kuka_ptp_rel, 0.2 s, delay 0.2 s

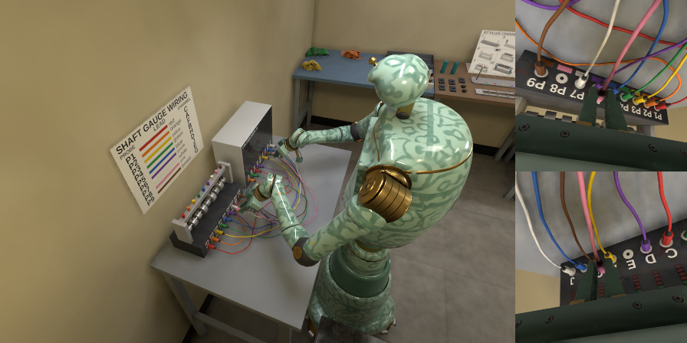R joints 25 32 -38 105 32 -91 83, 525 -248 79, 64 -15 -76, 24 97 0, 13. L joints 32 16 -48 96 29 -103 94, 531 138 78, 61 18 -77, -26 96 2, 13. Torso joints 425. Base. Camera 121 799 1014, 32 -65 -68, -92 -40 -5

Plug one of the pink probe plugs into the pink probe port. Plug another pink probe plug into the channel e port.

R: PTP_REL {A1 1.41, A2 0.11, A3 -1.58, A4 -2.03, A5 0.94, A6 4.52, A7 -5.03}
R: GRIP(0.0)
L: PTP_REL {A1 1.51, A2 -0.34, A3 -1.81, A4 -1.95, A5 0.51, A6 4.56, A7 -4.52}
L: GRIP(0.0)
